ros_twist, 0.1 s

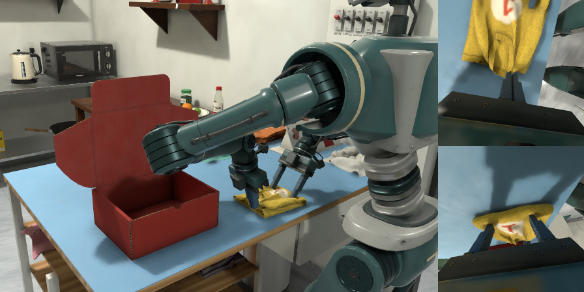R 320 -21 25, 1 58 -81, -100 1 0, 75. L 293 134 38, -1 -30 -95, -100 5 -1, 2. Base. Camera -428 869 570, 72 -60 -33, -63 -78 3

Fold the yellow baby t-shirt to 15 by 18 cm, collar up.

right_twist: {linear: {x: 0.000, y: 0.000, z: 0.000}, angular: {x: 0.00, y: 0.00, z: 0.00}}
right_gripper: {position: 0.075}
left_twist: {linear: {x: 0.000, y: 0.000, z: 0.000}, angular: {x: 0.00, y: 0.00, z: 0.00}}
left_gripper: {position: 0.000}
cmd_vel: {linear: {x: 0.000, y: 0.000}, angular: {z: 0.00}}
